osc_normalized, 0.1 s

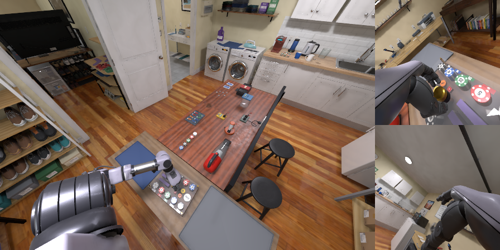R 318 -250 429, 88 0 -47, 47 0 88, 96, tips 15 -12 123, 26 105 124, 5 106 125, -16 106 122, -40 102 103. L 252 339 117, 0 0 -100, -13 99 0, 48, tips 15 -15 124, 23 -78 125, 5 -79 125, -11 -40 62, -27 -39 55. Base. Head 59 48. Camera 200 68 998, 34 57 -75, 86 -51 0

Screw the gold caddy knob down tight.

[0.000, 0.000, 0.000, 0.000, 0.000, 0.000, -1.00, 0.000, 0.000, 0.000, 0.000, 0.000, 0.000, 0.000, 0.000, 0.000, 0.000, 0.000, 0.000, 0.000, 0.000, 0.000, 0.002, -0.002, 0.063, 0.000, 0.000, 0.000, 0.03, 0.000, 0.000, 0.000, 0.000, 0.000, 0.000, 0.000, 0.006, 0.004, 0.001, -0.002, 0.006, 0.000, 0.001, 0.006, 0.000, 0.000, 0.000, 0.000, 0.000]
